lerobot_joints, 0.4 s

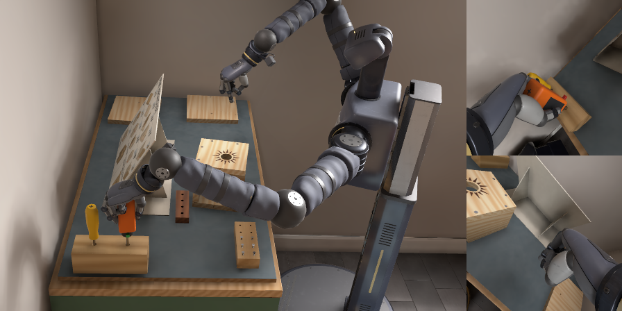R joints 146 24 -125 110 112 -41 42, 481 -12 227, 0 0 -100, 82 57 0, 0, tips 21 44 80, 17 48 124, 6 44 74, -10 40 66, -22 38 60. L joints 91 74 -66 62 83 -75 -7, 562 626 185, 1 0 -100, -99 -11 -1, 32, tips 32 -21 123, 21 -72 126, 5 -65 124, -10 -43 56, -22 -42 51. Torso joints 621. Base. Camera 63 1581 1093, 20 -81 -55, -95 -29 8
{"right_j1.pos": 145.7, "right_j2.pos": 24.2, "right_j3.pos": -124.7, "right_j4.pos": 110.5, "right_j5.pos": 111.7, "right_j6.pos": -41.2, "right_j7.pos": 41.9, "right_grip.pos": 0, "right_thumb_x.pos": 21.0, "right_thumb_y.pos": 44.4, "right_thumb_z.pos": 80.3, "right_index_x.pos": 17.2, "right_index_y.pos": 47.6, "right_index_z.pos": 124.5, "right_middle_x.pos": 6.0, "right_middle_y.pos": 43.8, "right_middle_z.pos": 74.3, "right_ring_x.pos": -9.8, "right_ring_y.pos": 40.1, "right_ring_z.pos": 65.7, "right_little_x.pos": -22.5, "right_little_y.pos": 38.4, "right_little_z.pos": 60.3, "left_j1.pos": 91.5, "left_j2.pos": 74.0, "left_j3.pos": -66.0, "left_j4.pos": 62.1, "left_j5.pos": 82.5, "left_j6.pos": -75.0, "left_j7.pos": -7.4, "left_grip.pos": 34, "left_thumb_x.pos": 32.1, "left_thumb_y.pos": -21.5, "left_thumb_z.pos": 123.5, "left_index_x.pos": 21.2, "left_index_y.pos": -72.3, "left_index_z.pos": 125.6, "left_middle_x.pos": 4.8, "left_middle_y.pos": -65.2, "left_middle_z.pos": 124.0, "left_ring_x.pos": -9.9, "left_ring_y.pos": -43.0, "left_ring_z.pos": 55.7, "left_little_x.pos": -21.9, "left_little_y.pos": -42.1, "left_little_z.pos": 50.7, "t1.pos": 620.8, "forward.pos": 0.0, "left.pos": 0.0, "turn_left.pos": 0.0}

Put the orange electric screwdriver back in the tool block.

{"right_j1.pos": 145.7, "right_j2.pos": 24.2, "right_j3.pos": -124.8, "right_j4.pos": 110.6, "right_j5.pos": 111.5, "right_j6.pos": -41.0, "right_j7.pos": 42.0, "right_grip.pos": 0, "right_thumb_x.pos": 20.8, "right_thumb_y.pos": 44.4, "right_thumb_z.pos": 80.1, "right_index_x.pos": 17.2, "right_index_y.pos": 47.4, "right_index_z.pos": 124.5, "right_middle_x.pos": 6.0, "right_middle_y.pos": 43.8, "right_middle_z.pos": 74.2, "right_ring_x.pos": -9.9, "right_ring_y.pos": 39.8, "right_ring_z.pos": 66.2, "right_little_x.pos": -22.5, "right_little_y.pos": 38.2, "right_little_z.pos": 60.8, "left_j1.pos": 90.1, "left_j2.pos": 74.6, "left_j3.pos": -66.1, "left_j4.pos": 62.9, "left_j5.pos": 83.0, "left_j6.pos": -73.7, "left_j7.pos": -7.1, "left_grip.pos": 18, "left_thumb_x.pos": 27.5, "left_thumb_y.pos": -53.5, "left_thumb_z.pos": 112.5, "left_index_x.pos": 20.6, "left_index_y.pos": -52.5, "left_index_z.pos": 119.8, "left_middle_x.pos": 5.1, "left_middle_y.pos": -52.7, "left_middle_z.pos": 118.6, "left_ring_x.pos": -10.0, "left_ring_y.pos": -43.1, "left_ring_z.pos": 55.6, "left_little_x.pos": -21.2, "left_little_y.pos": -41.3, "left_little_z.pos": 51.3, "t1.pos": 622.2, "forward.pos": 0.0, "left.pos": 0.0, "turn_left.pos": 0.0}
